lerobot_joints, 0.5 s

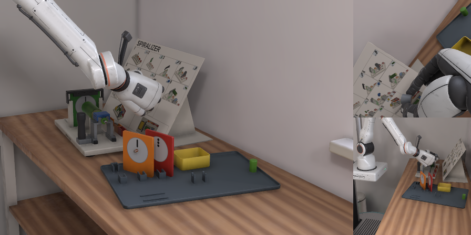R joints 21 13 124 76 58 -37, 643 42 1043, 27 94 -21, 80 -34 -50, 4, tips 22 49 175, 24 84 178, 10 64 89, -15 61 79, -31 59 72. Torso joints 497. Base. Camera 9 -1522 1450, 42 86 -29, 90 -43 2
{"j1.pos": 21.3, "j2.pos": 12.7, "j3.pos": 124.5, "j4.pos": 75.7, "j5.pos": 58.0, "j6.pos": -37.4, "grip.pos": 3, "thumb_x.pos": 22.3, "thumb_y.pos": 48.6, "thumb_z.pos": 175.4, "index_x.pos": 23.8, "index_y.pos": 83.9, "index_z.pos": 177.6, "middle_x.pos": 9.6, "middle_y.pos": 63.9, "middle_z.pos": 88.8, "ring_x.pos": -14.6, "ring_y.pos": 60.6, "ring_z.pos": 79.4, "little_x.pos": -31.3, "little_y.pos": 59.1, "little_z.pos": 71.8, "t1.pos": 496.8, "forward.pos": 0.0, "left.pos": 0.0, "turn_left.pos": 0.0}

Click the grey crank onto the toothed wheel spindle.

{"j1.pos": 20.7, "j2.pos": 10.6, "j3.pos": 129.6, "j4.pos": 79.8, "j5.pos": 57.2, "j6.pos": -62.9, "grip.pos": 0, "thumb_x.pos": 25.8, "thumb_y.pos": 70.4, "thumb_z.pos": 168.1, "index_x.pos": 26.6, "index_y.pos": 62.5, "index_z.pos": 169.4, "middle_x.pos": 9.6, "middle_y.pos": 63.9, "middle_z.pos": 88.7, "ring_x.pos": -14.2, "ring_y.pos": 60.4, "ring_z.pos": 79.1, "little_x.pos": -30.6, "little_y.pos": 59.1, "little_z.pos": 71.7, "t1.pos": 496.8, "forward.pos": 0.0, "left.pos": -0.1, "turn_left.pos": 0.0}
